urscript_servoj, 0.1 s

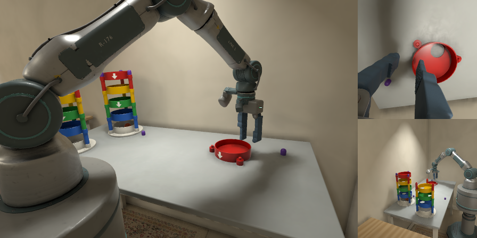R joints 33 49 80 -1 52 -6, 572 -366 99, -2 1 -100, 45 89 0, 42. Torso joints 94. Base. Camera -181 -462 397, 86 43 -28, 43 -90 -6
servoj([0.5746, 0.8516, 1.3993, -0.0198, 0.8990, -0.0975])
rq_move(135)
set_torso([0.094])
set_base([0.000, 0.000, 0.0000])

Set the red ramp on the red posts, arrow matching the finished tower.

servoj([0.5770, 0.8787, 1.3939, -0.0268, 0.8684, -0.0822])
set_base([0.000, 0.000, -0.0001])
